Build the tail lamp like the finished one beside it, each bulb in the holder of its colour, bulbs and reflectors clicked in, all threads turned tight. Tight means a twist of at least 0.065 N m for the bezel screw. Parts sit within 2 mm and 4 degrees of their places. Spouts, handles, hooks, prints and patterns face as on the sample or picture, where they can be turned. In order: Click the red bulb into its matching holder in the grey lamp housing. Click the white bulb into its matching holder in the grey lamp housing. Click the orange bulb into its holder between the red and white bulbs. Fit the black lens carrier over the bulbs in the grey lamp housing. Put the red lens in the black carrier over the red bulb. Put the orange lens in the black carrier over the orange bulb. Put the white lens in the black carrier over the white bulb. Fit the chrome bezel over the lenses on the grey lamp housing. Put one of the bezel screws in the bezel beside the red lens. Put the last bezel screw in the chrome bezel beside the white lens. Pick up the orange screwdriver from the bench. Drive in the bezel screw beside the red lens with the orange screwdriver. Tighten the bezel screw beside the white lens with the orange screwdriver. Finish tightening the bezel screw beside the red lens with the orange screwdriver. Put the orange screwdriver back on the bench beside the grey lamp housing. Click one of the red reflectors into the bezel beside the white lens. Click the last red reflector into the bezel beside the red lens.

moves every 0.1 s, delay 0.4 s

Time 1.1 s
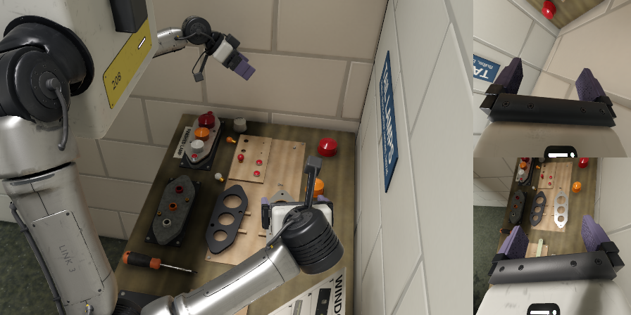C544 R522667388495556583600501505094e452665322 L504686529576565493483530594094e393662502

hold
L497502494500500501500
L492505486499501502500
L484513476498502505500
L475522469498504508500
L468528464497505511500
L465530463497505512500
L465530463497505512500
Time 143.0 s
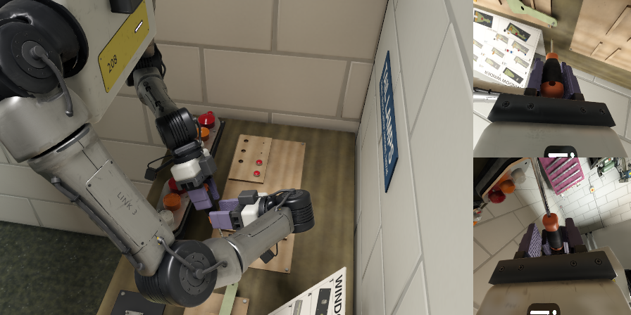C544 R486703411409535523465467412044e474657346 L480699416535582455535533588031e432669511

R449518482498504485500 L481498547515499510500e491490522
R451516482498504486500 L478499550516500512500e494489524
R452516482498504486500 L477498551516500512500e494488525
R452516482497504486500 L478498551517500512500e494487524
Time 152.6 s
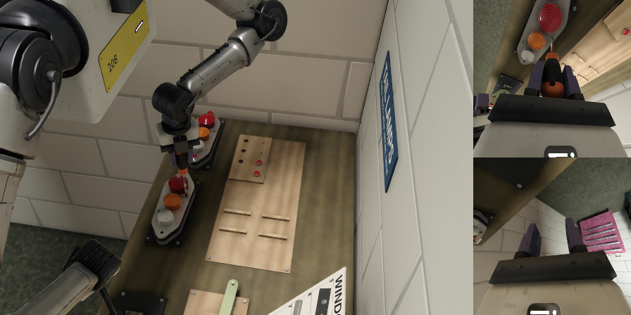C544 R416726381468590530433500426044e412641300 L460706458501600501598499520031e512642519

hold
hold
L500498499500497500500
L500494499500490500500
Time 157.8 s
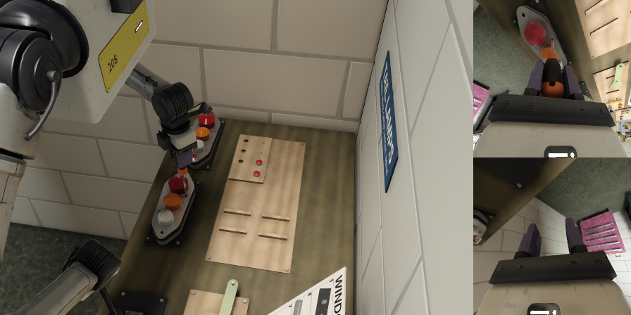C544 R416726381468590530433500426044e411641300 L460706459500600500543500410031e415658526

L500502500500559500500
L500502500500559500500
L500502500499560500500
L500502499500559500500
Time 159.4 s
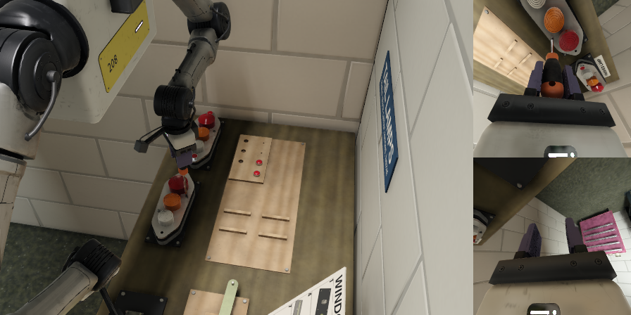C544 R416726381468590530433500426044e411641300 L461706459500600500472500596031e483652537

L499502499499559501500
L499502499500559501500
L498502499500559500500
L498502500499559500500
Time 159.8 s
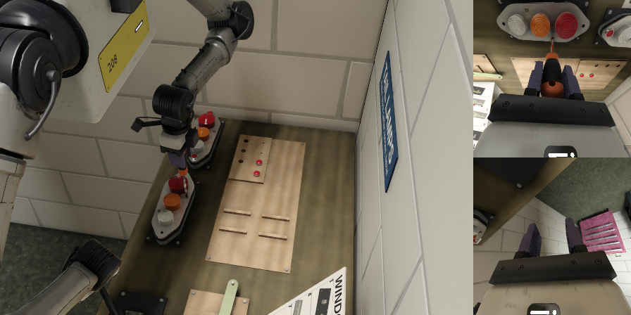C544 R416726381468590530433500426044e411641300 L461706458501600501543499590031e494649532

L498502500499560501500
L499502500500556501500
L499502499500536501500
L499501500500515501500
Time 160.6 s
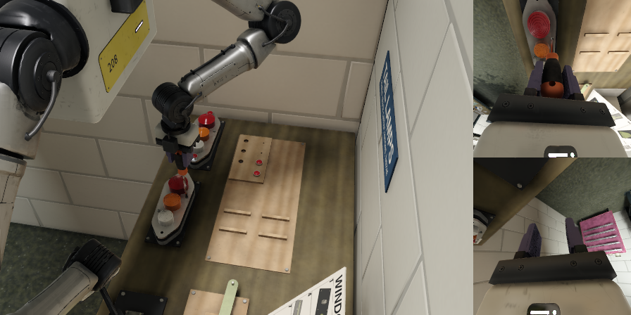C544 R416726381468590530433500426044e412641300 L460706458500600501591500459031e520638509

L499494500499472501500
L500497500499454501500
L500499500500444500500
L501500499500442500500
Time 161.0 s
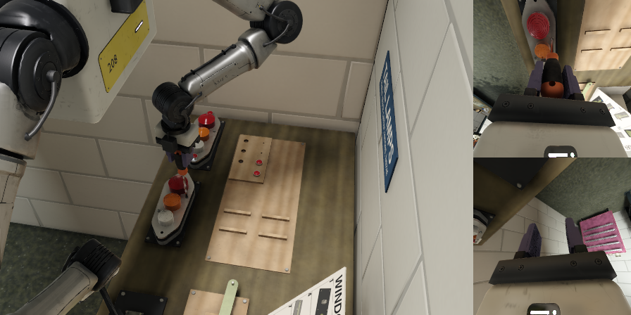C544 R416726381468590530433500426044e412641300 L460706458501600500591499459031e520638509

L501500499500441500500
L501500501500441500500
L500499501500442500500
L500499500500442500500
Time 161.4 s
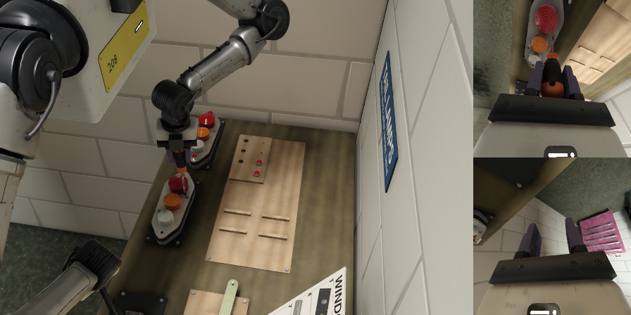C544 R416726381468590530433500426044e412641300 L460705458500600500599500514031e512642520

L501500500500441500500
L500500500500442500500
L500500501500442500500
L500500501500442500500
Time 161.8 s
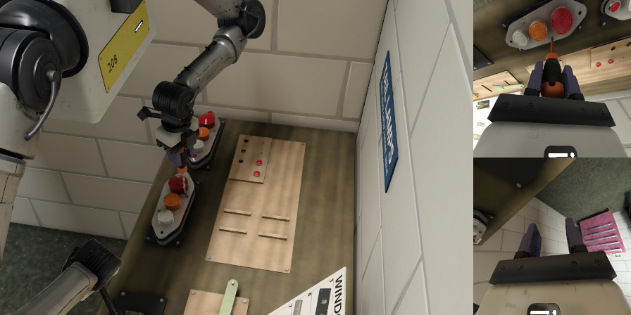C544 R416726381468590530433500426044e412641300 L460705458500600500548500588031e494649532

L500500500500442500500
L500500500500441500500
L499499500500441500500
L499499501500442500500
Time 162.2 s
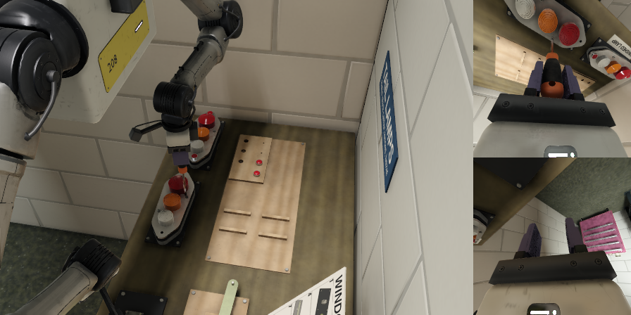C544 R416726381468590530433500426044e412641300 L460705459499600500467500595031e480652538

L499500500500442500500
L500500500500442500500
L500500500500442500500
L499499500500442500500
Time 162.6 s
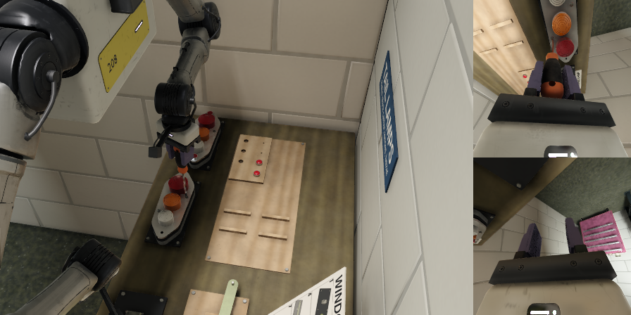C544 R416726381467590530433500426044e412641300 L460705459500600500408500539031e465655540

L499500500500441500500
L499500499500441500500
L500500500500442500500
L500499499500442500500
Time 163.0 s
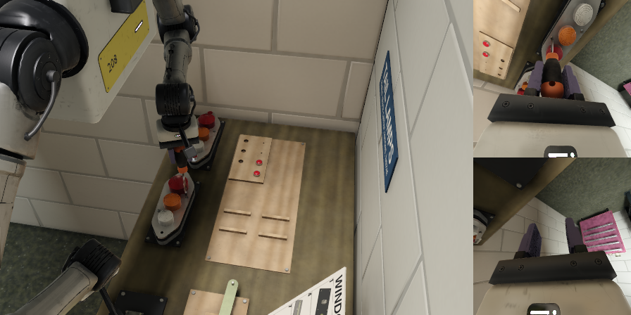C544 R416726381468590530433500426044e412641300 L460705459500600500409500459031e448657540

L499499499500442500500
L499499499500442500500e450498474
L500500499500442500500
L501500499500441500500
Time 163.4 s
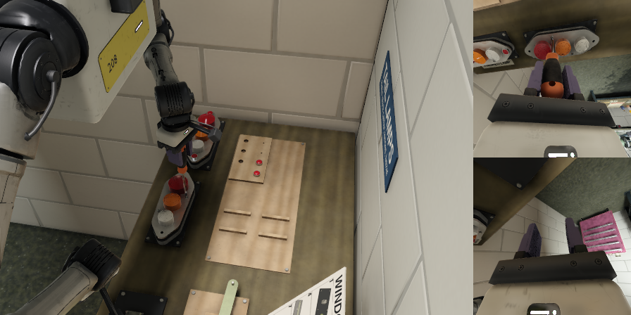C544 R416726381467590530433500426044e412641300 L460705459500600500468500405031e429658534

L500500499500441500500e451493459
L499499499500446499500
L500499500500465499500
L500499500500486500500
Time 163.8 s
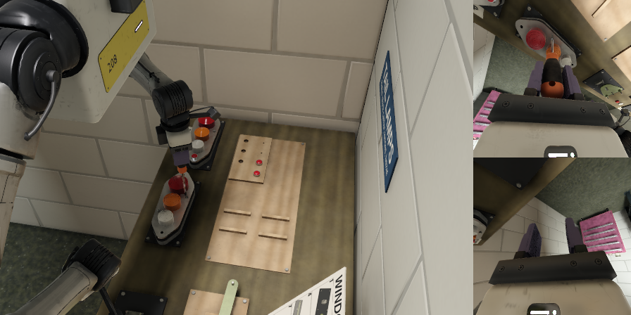C544 R416726381468590530433500426044e412641300 L460705459500600500549500413031e408657521

hold
hold
hold
hold
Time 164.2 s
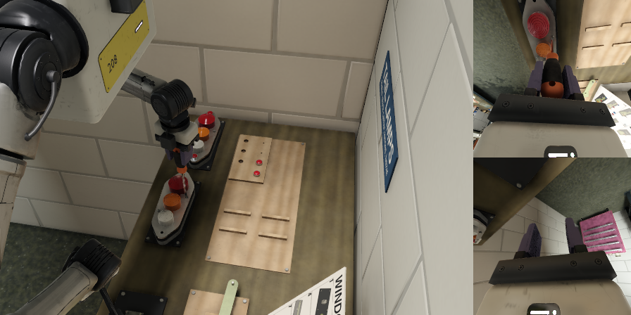C544 R416726380467590530433500426044e412641300 L460705458500600500590500456031e396654510

L501501500
L501503500
L501505500
L501506500500504500500
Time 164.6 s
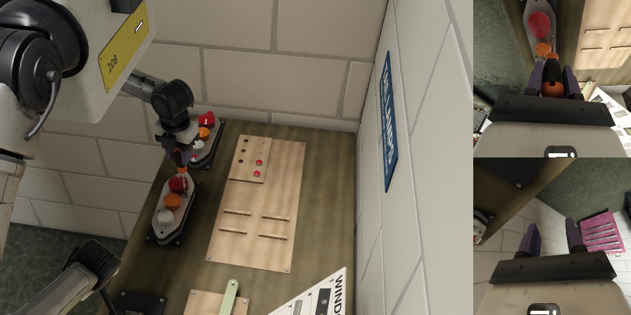C544 R416726381468590530433500426044e412641300 L460705458500600500591500458031e396654509

L500504500500523500500e520505522
L500502500500544500500e536508539
L500502501500556500500
L500502500500559499500
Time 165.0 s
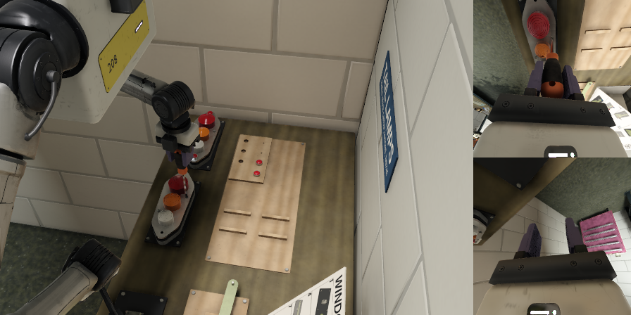C544 R416726381468590530433500426044e412641300 L460706459500600500590500456031e397655510

L499502500500559499500e552504537
L500502501500559499500
L501502501500559500500
L501502500500559500500
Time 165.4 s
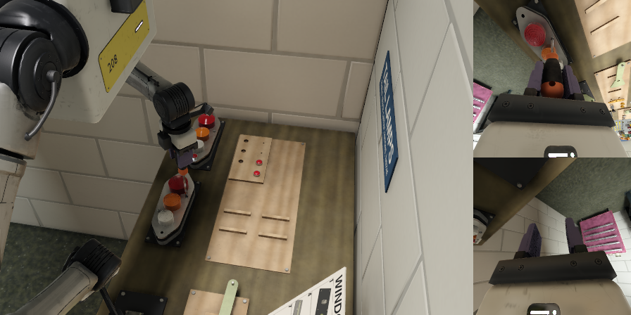C544 R416726381468590530433500426044e411641300 L460707459500600500551500414031e408657521

L500502500500559499500
L500502500500559499500
L500502500500559499500
L501502500500560500500
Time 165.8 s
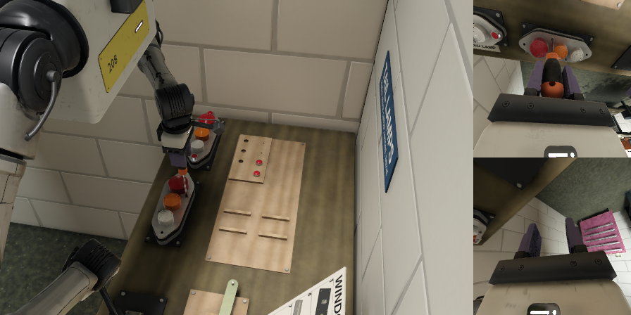C544 R416726381468590530433500426044e411641300 L460707459500600500471500404031e429658534

L501502500500560500500
L501502500500559500500e543494502
L500502499500559499500
L500502499499559499500
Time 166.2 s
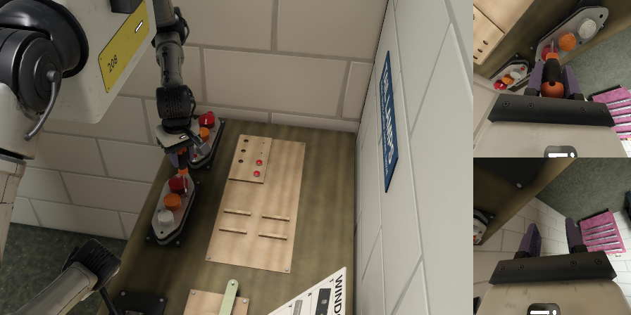C544 R416726381468590530433500426044e411641300 L460707459500600500410500457031e447658539

L500502499500559500500
L500502499500559500500
L500501499500559500500
L500501500499559500500
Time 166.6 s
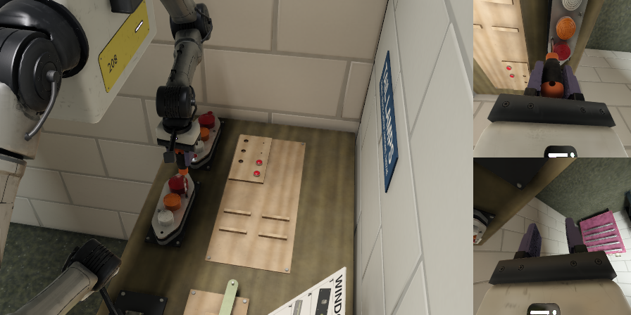C544 R416726381468590530433500426044e411641300 L461707459500600500407500537031e464656540

L500501499499559500500
L499501499500559500500
L499501499500559499500
L499501499500559500500
